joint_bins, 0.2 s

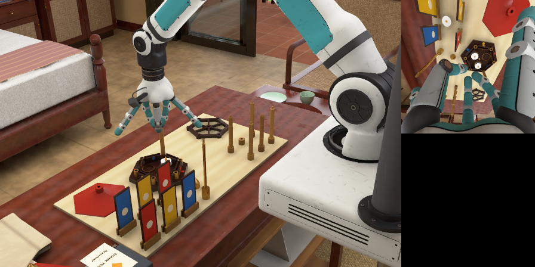R joints 1 39 94 -2 46 45, 621 -16 234, 2 -2 -100, 71 -71 3, 15, tips 0 -15 144, 110 -36 132, 9 12 145, -9 13 145, -110 -36 132. Torso joints 759. Base. Camera -240 844 875, 56 -68 -49, -78 -62 -4

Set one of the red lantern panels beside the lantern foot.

126 125 132 128 128 102 35 128 128 128 128 128 128 128 128 128 128 128 128 128 128 128 128 128 128 128
